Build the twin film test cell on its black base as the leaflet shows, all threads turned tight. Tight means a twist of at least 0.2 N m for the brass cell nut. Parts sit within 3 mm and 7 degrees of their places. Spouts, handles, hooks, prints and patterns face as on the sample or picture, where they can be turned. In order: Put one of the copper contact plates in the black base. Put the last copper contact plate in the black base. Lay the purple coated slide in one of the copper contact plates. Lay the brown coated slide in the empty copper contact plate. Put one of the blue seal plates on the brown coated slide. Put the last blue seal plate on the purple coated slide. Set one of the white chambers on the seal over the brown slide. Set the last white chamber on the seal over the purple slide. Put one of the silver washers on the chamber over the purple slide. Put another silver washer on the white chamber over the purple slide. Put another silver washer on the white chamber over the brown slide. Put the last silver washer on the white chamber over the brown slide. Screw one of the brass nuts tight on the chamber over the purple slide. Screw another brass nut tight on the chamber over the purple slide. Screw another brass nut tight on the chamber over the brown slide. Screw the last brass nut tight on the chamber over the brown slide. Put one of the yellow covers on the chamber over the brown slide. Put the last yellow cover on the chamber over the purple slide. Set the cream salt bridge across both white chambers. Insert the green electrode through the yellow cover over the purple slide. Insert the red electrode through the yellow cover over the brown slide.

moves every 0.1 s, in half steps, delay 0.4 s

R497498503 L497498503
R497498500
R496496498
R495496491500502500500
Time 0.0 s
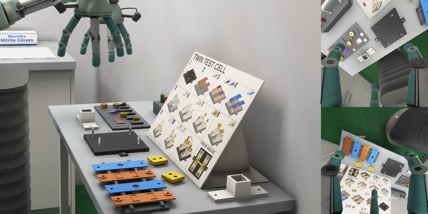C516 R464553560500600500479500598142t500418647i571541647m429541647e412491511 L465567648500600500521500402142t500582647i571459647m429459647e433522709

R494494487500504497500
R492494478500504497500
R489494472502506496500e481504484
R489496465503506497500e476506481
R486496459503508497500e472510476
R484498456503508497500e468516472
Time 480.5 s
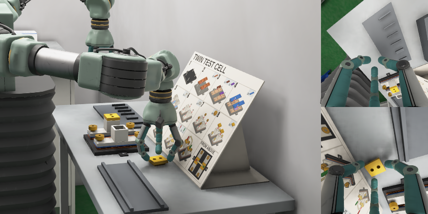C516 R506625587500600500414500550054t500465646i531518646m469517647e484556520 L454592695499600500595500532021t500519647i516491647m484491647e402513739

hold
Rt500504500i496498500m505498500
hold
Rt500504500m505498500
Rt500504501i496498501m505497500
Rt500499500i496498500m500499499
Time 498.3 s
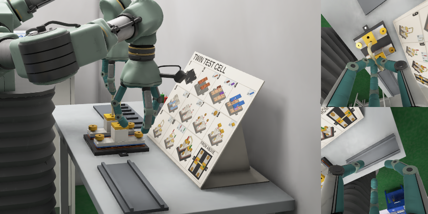C516 R494589542501600500436500423055t500464646i531518647m469517647e452541486 L473590622499600502594500533003t500514646i506496645m495496646e445509682

L496510501
L497512500
L498512501
L498510501
L496510501
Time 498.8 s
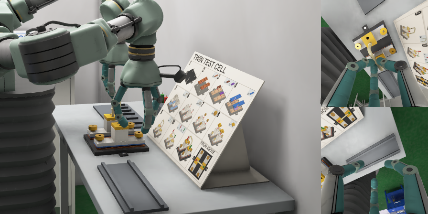C516 R494589542501600500436500423055t500464646i531518647m469517647e452541486 L473593622499600502594500533003t500514646i506496645m495496646e446511682

L496510501
L496510501
L498508501
hold
hold
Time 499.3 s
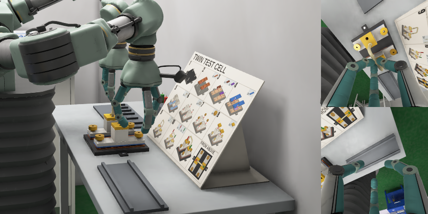C516 R494589542500600500436500423055t500464646i531518647m469517647e452541486 L473596622499600502594500533003t500514646i506496645m495496646e448513682

hold
Lt500490496i490506494m510507493
Lt500496497i498502497m502503496
Lt500503500i507497501m492497500
Lt500506500i511494502m488495501
L496498501i511494503m488494502
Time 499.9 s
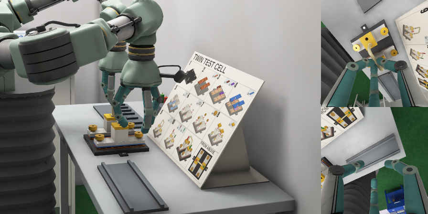C516 R494589542501600500436501423055t500464646i531518647m469517647e452541486 L473597622499600502594500533003t500514646i506496645m495496646e448513681

hold
Li503499500m497498500
hold
L498494501
L498488501
L497480503
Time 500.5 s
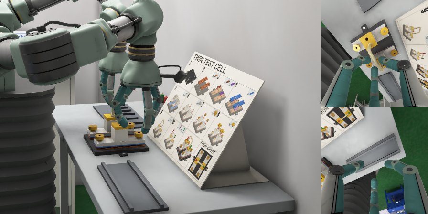C516 R494589542500600500436500423055t500464646i531518647m469517647e452541486 L473598622499600502594500533023t500520646i517490647m483490647e448514681

L496470501499500498500
L496466501496500498500
L496466501
L497474503
L498486501499500498500
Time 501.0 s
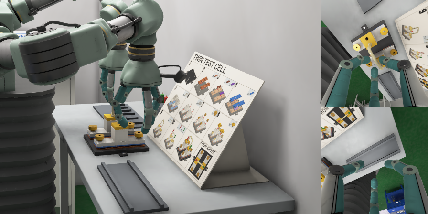C516 R494589542500600500436500423055t500464646i531518647m469517647e452541486 L473596622499600502594500533024t500520646i517490646m482490646e447513682

L498494501
hold
hold
L503500516
L510502536500502500500
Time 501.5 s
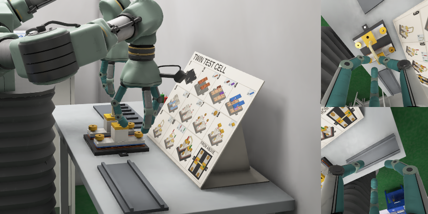C516 R494589542500600500436500423055t500464646i531518647m469517647e452541486 L473590622500600500594500533024t500520646i517490646m482490646e445510683

L522504563
L530508585500502500500
L537510602500504500500
L541510610
L542510611500504500500
L542510611500504500500
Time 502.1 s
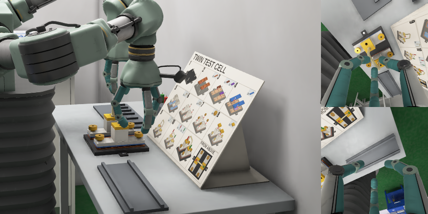C516 R494589542501600500436501423055t500464646i531518647m469517647e452541486 L477591631500600500595500532024t500520646i517490646m482490646e444511691

L539512611500504500500
L541512613500504500500
L541510613502504499500
L542510611502504499500
L542510611502504499500
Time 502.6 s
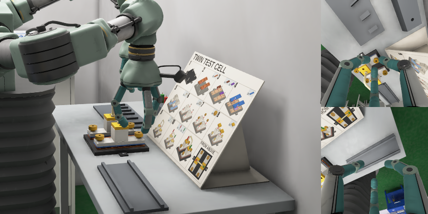C516 R494589542500600500436500423055t500464646i531518647m469517647e452541486 L486594654500600500596500529024t500520646i517490646m482490646e440514703

L542512611500504500500
L542510611500504500500
L539510611502504499500
L537510605502504499500
L535508596
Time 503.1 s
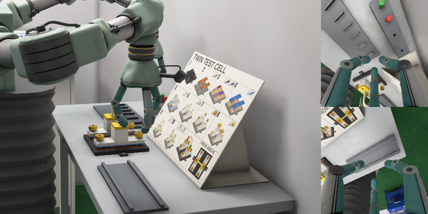C516 R494589542501600500436500423055t500464646i531518647m469517647e452541486 L497597680500600500597500526024t500520646i517490646m482490646e437519713

L527506575
L518504553502502499500
L508502528
hold
hold
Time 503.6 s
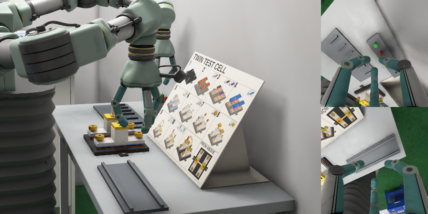C516 R494589542501600500436500423055t500464646i531518647m469517647e452541486 L506600705499600500597501524024t500520646i517490646m482490646e437526717

hold
hold
L497512500
L497526500499500498500
L497540500
L496542501
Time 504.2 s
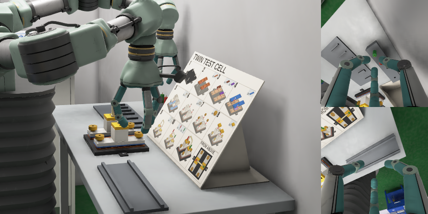C516 R494589542501600500436501423055t500464646i531518647m469517647e452541486 L508601709500600500597500523024t500520646i517490646m482490646e439529716

L496542501
L496540501
L497530500
L497522500
hold
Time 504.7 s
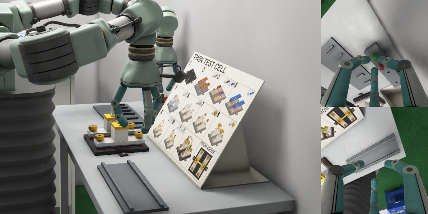C516 R494589542500600500436500423055t500464646i531518647m469517647e452541486 L508608709500600500597500523024t500520646i517490646m482490646e439532717

hold
hold
L496498501t500495500i496502500m504502500
hold
Lt500495500i496502500
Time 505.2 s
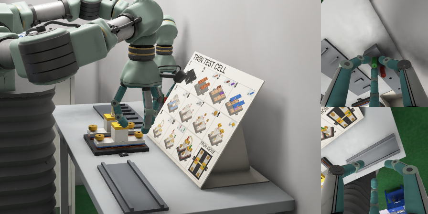C516 R494589542500600500436500423055t500464646i531518647m469517647e452541486 L508614709500600500597500523024t500520646i517490646m482490646e440537717

Lt500495500i496502500m504502500
Lt500495500i496502500m504502500
Lt500495500i496502500m504502500
Lt500501500i499500500m504503500
Lt500496498i495503497m504503497
Lt500492495i490506493m509506494
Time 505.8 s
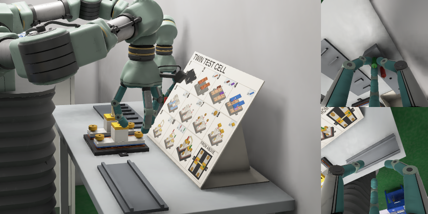C516 R494589542500600500436500423055t500464646i531518647m469517647e452541486 L508614709500600500597500523012t500513647i513493647m487492647e440537717

Li490506494m509505494
Lt500492496
hold
hold
hold
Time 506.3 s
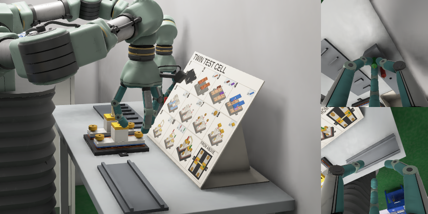C516 R494589542500600500436500423055t500464646i531518647m469517647e452541486 L508614709500600500597500523009t500512646i511494646m489494646e440537717

L498490501
L498480501
L496462501
L493446498
L490428488
L484422472498496501500
L471432441498492501500e487444488
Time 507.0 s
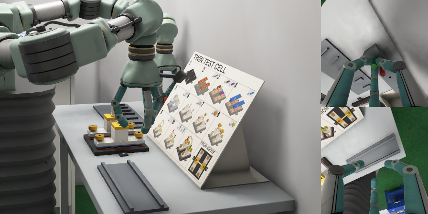C516 R494589542500600500436500423055t500464646i531518647m469517647e452541486 L509612709500600500597500523009t500512646i511493646m489494646e440536717

L457450413500488500500
L449462397500486500500
L445466392500484500500
L445468392498484501500t500492496i490507495m510505495
L446468391498484501500
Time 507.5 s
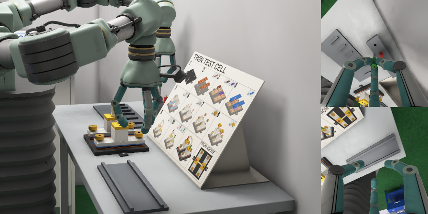C516 R494589542500600500436500423055t500464646i531518647m469517647e452541486 L504597700500600500596500527009t500512646i511493646m489494646e436523716

L449468391498484501500t500491496i489508494m511506494
L452466388500484500500
L455466389500484500500
L459464387500484500500i488507493
L465464388498482501500
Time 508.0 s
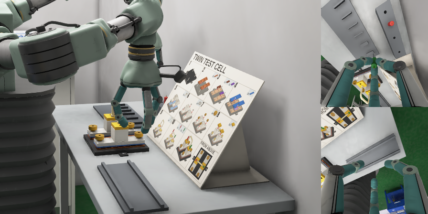C516 R494589542500600500436500423055t500464646i531518647m469517647e452541486 L493590677500600500593500538009t500512646i511494646m489493646e434515713

L469462387498482501500
L474462386498482501500
L475462384499482498500
L478462385499482498500
L481466385500482500500
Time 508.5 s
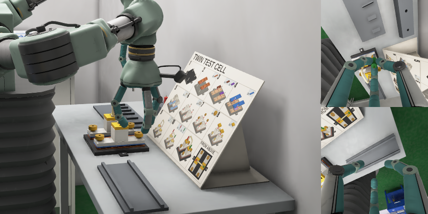C516 R494589542500600500436500423055t500464646i531518647m469517647e452541486 L484581647500600500586500551009t500512646i511494646m489493646e438506699

L485482390498482501500
L485506400498484501500
L487538427499488498500
L491564455499492498500
L496578483
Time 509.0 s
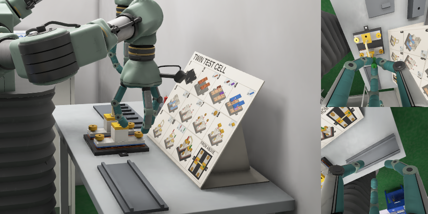C516 R494589542501600500436500423055t500464646i531518647m469517647e452541486 L480574623500600500578500562009t500512646i511494646m489493646e441502683

L496578495
L497566503
L496550501
L496528501
hold
